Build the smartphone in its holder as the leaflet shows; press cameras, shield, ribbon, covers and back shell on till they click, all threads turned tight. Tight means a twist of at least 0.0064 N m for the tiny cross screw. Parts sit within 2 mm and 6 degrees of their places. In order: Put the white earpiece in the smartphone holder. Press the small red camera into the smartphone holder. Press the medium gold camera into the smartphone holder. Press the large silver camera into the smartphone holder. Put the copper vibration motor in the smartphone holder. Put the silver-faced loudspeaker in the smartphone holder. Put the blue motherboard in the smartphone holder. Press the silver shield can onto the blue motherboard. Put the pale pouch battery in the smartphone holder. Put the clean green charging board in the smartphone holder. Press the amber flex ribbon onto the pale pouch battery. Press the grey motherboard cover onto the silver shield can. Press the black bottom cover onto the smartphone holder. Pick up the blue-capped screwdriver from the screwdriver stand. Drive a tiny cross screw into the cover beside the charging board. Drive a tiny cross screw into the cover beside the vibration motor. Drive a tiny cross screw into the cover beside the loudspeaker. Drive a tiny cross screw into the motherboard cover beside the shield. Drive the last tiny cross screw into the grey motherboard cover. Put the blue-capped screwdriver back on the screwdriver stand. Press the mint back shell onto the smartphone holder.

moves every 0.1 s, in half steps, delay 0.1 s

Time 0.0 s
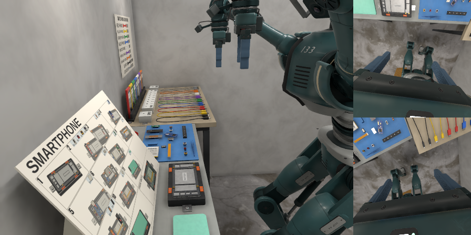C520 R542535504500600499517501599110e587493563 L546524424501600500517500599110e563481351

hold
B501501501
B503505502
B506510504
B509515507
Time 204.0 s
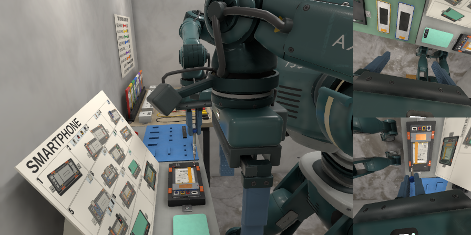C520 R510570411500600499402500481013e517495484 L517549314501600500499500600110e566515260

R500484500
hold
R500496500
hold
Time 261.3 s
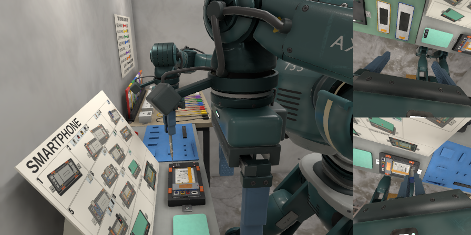C520 R492569411502600499443502582013e508527484 L517549314501600500499500600110e566515261

R500508500499400502500
R502508501499438502500
R504504500500478500500
hold
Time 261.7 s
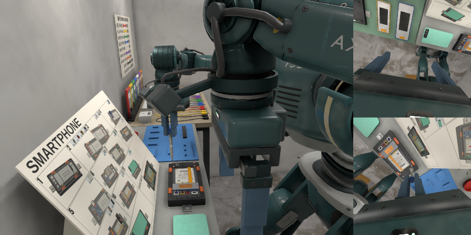C520 R493570411501600499408501539013e508528484 L517549314501600500499500600110e566515260

R503502499
R500502500
R500504500
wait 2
R500506500
R502508501500508500500
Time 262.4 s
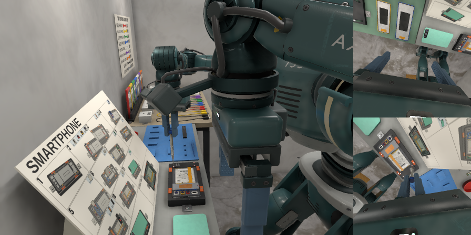C520 R493571411501600499407502537013e508528484 L517549314501600500499500600110e566514260

R502510501500550500500
R502510501501594498500
R502510501501614498500e502494501
R502510501501618498500
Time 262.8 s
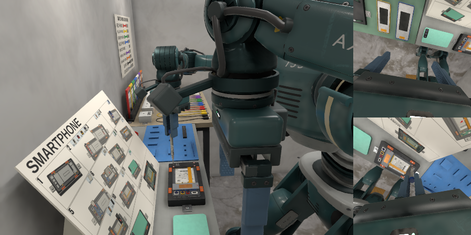C520 R493571411501600499427501568013e508528484 L517549314501600500499500600110e566514260

R502510501499618497500
R502510501499616497500
R502510501501616498500
R502510501501618498500
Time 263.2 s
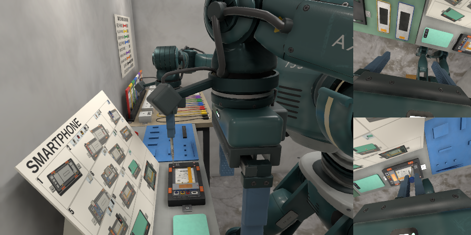C520 R493571411501600499517501598013e508527484 L517549314501600500499500600110e566515260

R502510501501618498500
R502510501499618497500
R500510500499620497500e502492504
R500510500501618498500e500494500
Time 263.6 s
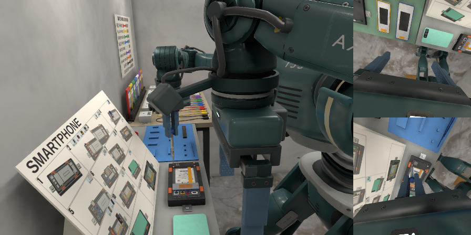C520 R493571411501600499582500558013e508526485 L517549314501600500499500600110e566515260

R502508501501618498500e500500500
R501508503501618498500e502494504
R501508503501618498500e502494501
R502508501501618498500
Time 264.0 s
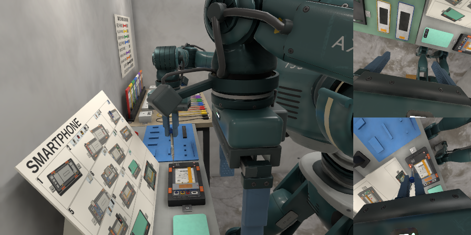C520 R493571411501600499593499462013e509524485 L517549314501600500499500600110e566515260

R502508501501618498500
R500508500501618498500
R500508500501618498500
R502508501501620498500
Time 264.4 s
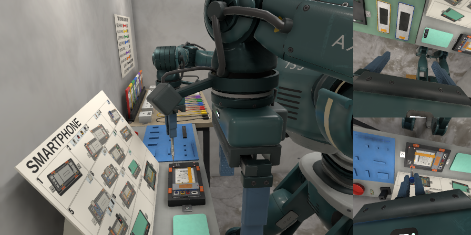C520 R493571411501600499539499408013e509523485 L517549314501600500499500600110e566515260

R502508501501620498500
R502508501501616498500
R502508501501618498500
R502508501501618498500
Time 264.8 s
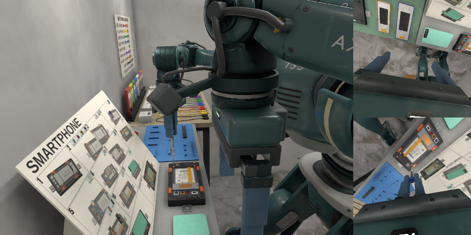C520 R493571411500600499443499418013e509522485 L517549314501600500499500600110e566515260

R500508500499618497500e502488501
R500508500499610497500
R499504502501570498500
R500498500
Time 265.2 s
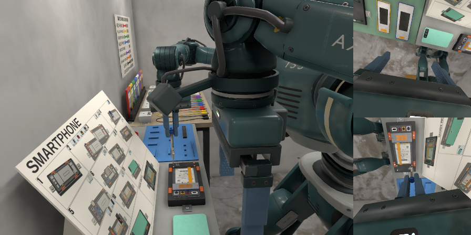C520 R493571411501600499401500485013e509519485 L517549314501600500499500600110e566515260

R500490500501504498500
R500484500
hold
hold
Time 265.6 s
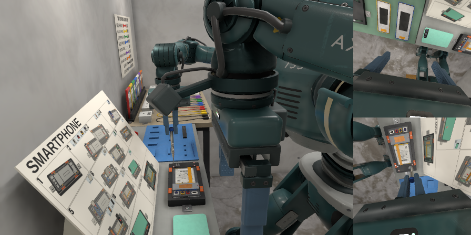C520 R493569411501600499401501490013e509518485 L517549314501600500499500600110e566515260

R500500500
hold
R500500500500492500500
R500500500500450500500
R499500502499408502500
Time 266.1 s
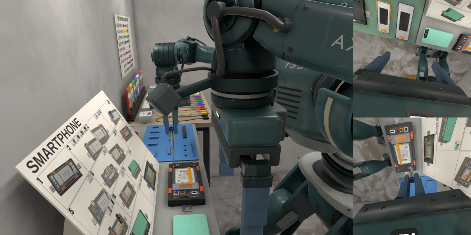C520 R493569411502600499402501482013e509518485 L517549314501600500499500600110e566515260

R497500501499388502500
R498500499500384500500
R501500498500384500500
R500500500499386502500
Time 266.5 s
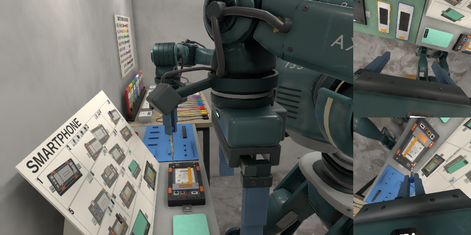C520 R493569411501600499448500414013e509520485 L517549314501600500499500600110e566515260

R500500500499384502500
R500500500500384500500e498506499
R500500500500382500500
R498500499500384500500
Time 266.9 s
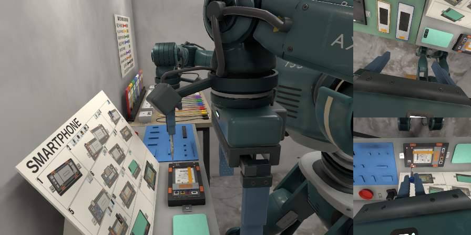C520 R493568411501600499533499406013e508523484 L517548314501600500499500600110e566514260

R498502499500382500500
R498500499500384500500
R499500502499384502500
R500500500498384499500
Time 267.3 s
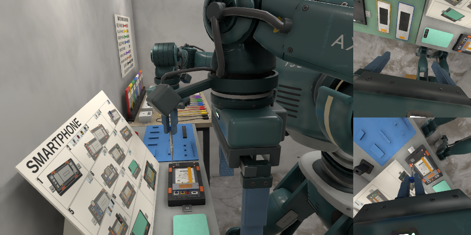C520 R493569411501600500594499467013e508525484 L517549314501600500499500600110e566514260

R500500500500382500500e500502500
R500500500500384500500
R500498500500384500500
R500500500498382499500
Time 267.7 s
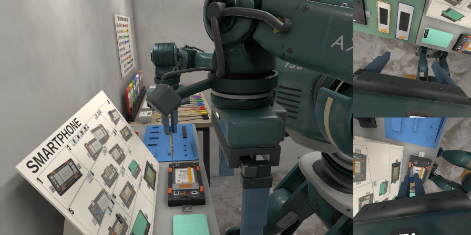C520 R493569411501600499585499553013e508526484 L517549314501600500499500600110e566515260

R500502500500384500500
R499500502499384502500
R500498500500384500500
R498500499500384500500e500496500
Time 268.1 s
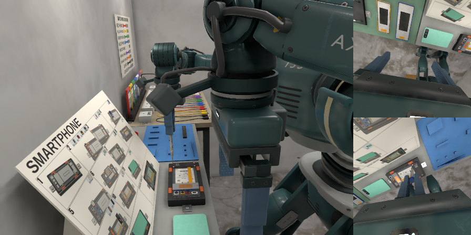C520 R493569411501600499512501599013e508528484 L517549314501600500499500600110e566515260

R498504499500384500500
R499506502500382500500
R500506500499382502500
R500506500499392502500
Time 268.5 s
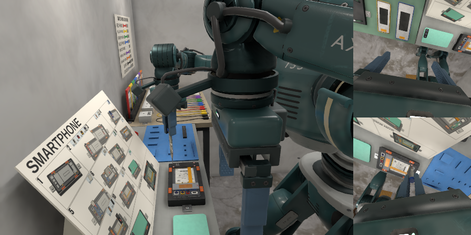C520 R493569411502600499430502571013e508528483 L517549314501600500499500600110e566515260

R503504499500434500500
R504504500500476500500
hold
R502502501
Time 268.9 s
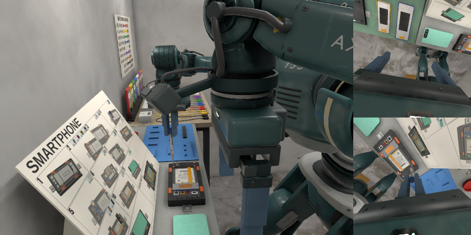C520 R493570411501600499407501537013e508530484 L517549314501600500499500600110e566515260

R500504500
hold
hold
R498498499
R497494498
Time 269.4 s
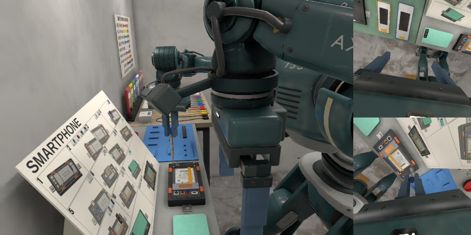C520 R493571411501600499407501538013e508530484 L517549314501600500499500600110e566515260

R498496499
R503502499
hold
R502502501
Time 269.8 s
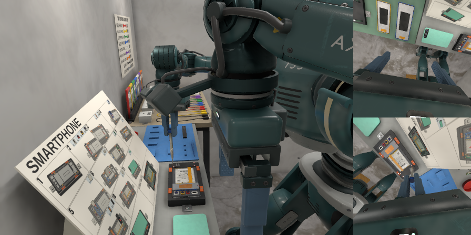C520 R493570411501600499407501538013e508530483 L517549314501600500499500600110e566515260

R502502501
hold
R500502500
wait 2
R500504500
R502508501500508500500
